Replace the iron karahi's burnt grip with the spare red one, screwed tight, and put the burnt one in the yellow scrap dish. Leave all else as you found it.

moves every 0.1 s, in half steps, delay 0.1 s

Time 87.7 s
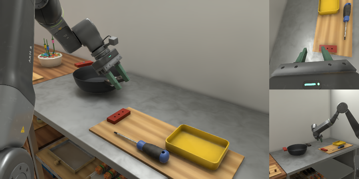C524 R490583442559581492462518409051e444483373

R474486582492420481500
R472486582490420479500
R470484583490420477500
R469486577490424479500
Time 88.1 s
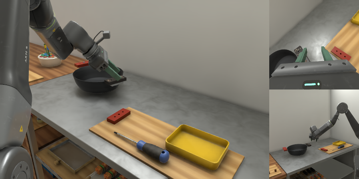C524 R484580460566572524522512403051e440483373

R471488562491436483500
R478490545493450485500
R488494525496470491500
R498496509499488496500
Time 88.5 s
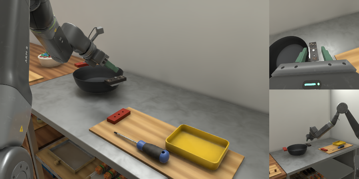C524 R477578472559566546562500421051e440483373

R500498502
hold
R502498498500500502500
hold
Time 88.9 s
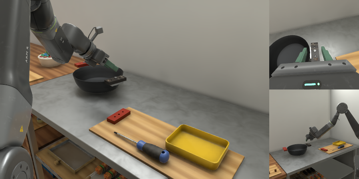C524 R477578473559565548564499423051e441484373

hold
R502500498
hold
R504500497
R504500497
R504500497
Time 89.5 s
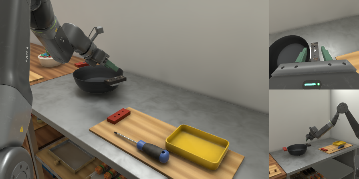C524 R477578473558566548564500423051e441483373

hold
hold
hold
R504512501
R509528506
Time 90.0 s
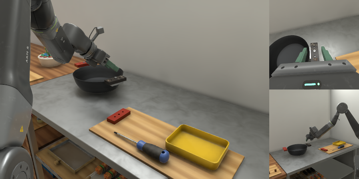C524 R478578473558566548564500423051e441483373

R514540510
R516542509
R513538506
R509532502
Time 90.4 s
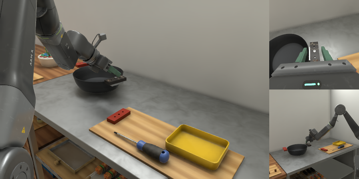C524 R480585475558566548564500423051e443487378

R504524501
R502518500
hold
hold
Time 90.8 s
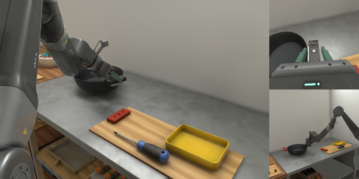C524 R481591476558566548564500423051e444491382

R502498498
R502498500502500500460
R502498500500500500460
R502500498500500500460
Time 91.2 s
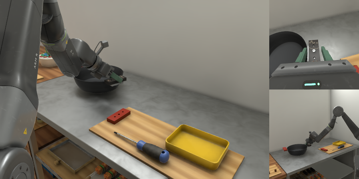C524 R481592476558566548564500423051e444491382

hold
R500498498500500500460
R500498498500500500490
R502498498500500500490
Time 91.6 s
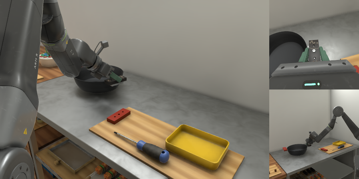C524 R481592476558566548564500423037e444491382

R502498498500500500490
hold
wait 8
R500492498
R500486498
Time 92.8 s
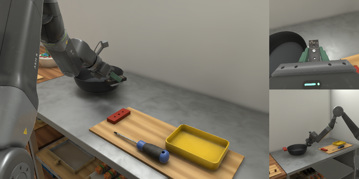C524 R481592476558566548564500423037e444491382

R500480498
R502476498
R502474498
R500476498
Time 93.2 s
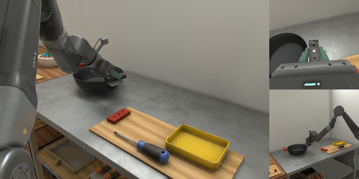C524 R481589476558566548564500423037e444489380

R500484498
hold
R502498498
hold
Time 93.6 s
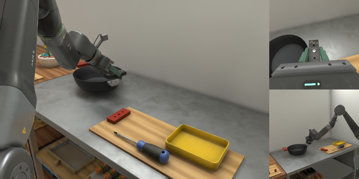C524 R481585476558566548564500423037e443488379

R503498493
R518492476502506502500
R537486457502514502500
R553484435502520502500
R561486422502526502500
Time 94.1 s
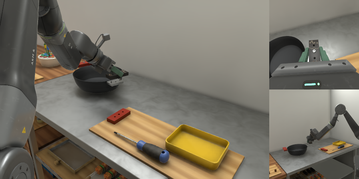C524 R485584472560566546560501420037e445486376

R566492415500528502500
R567498412498528500500
R567504410498528498500
R567510410498530498500
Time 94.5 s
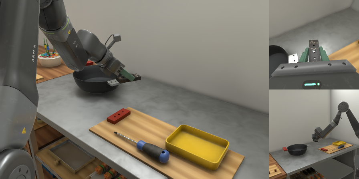C524 R498582454567566534544502410037e449481369

R565512413498530500500
R565514413498530500500
R565512411500528500500
R565510409500528500500
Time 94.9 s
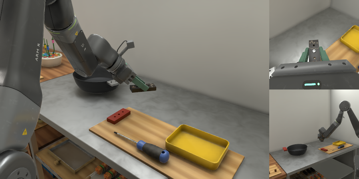C524 R512585436573566518524501403037e454479366

R563506409500528500500
R563504411500528498500
R563504411500528498500
R563504411500530498500
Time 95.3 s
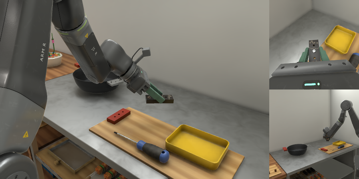C524 R526587417575566503503501400037e461477362

R563508411500530498500
R561514412500528498500
R557522412500528498500
R552528417498528498500
